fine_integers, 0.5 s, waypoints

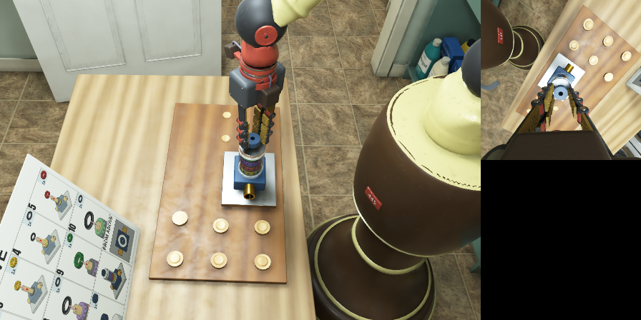R 489 -130 176, -1 1 -100, 98 19 0, 30. Camera 777 374 864, -28 -53 -80, -91 42 4
48940,-13046,17641,-19904,-24207,-19,2985

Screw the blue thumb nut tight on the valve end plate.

49065,-13008,17598,-29623,-10283,78,2210
